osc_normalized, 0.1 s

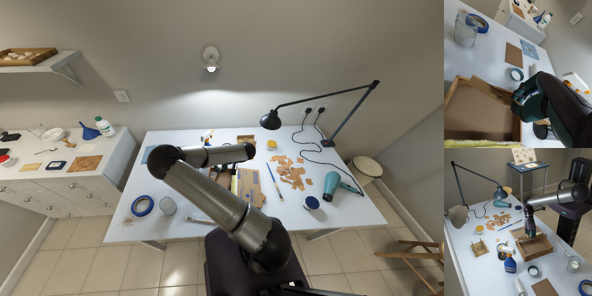R 449 58 152, 1 4 -100, 56 83 4, 0, tips 15 38 124, 23 53 125, 6 54 125, -10 42 57, -22 42 52. Base. Camera 18 139 848, 64 -14 -76, -21 -98 0

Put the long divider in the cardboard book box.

[-0.034, 0.011, -0.089, 0.004, 0.000, 0.043, 1.00, 0.000, 0.000, 0.000, 0.000, 0.000, 0.000, 0.000, 0.000, 0.000, 0.000, 0.000, 0.000, 0.000, 0.000, 0.000, 0.000, 0.000, 0.000]
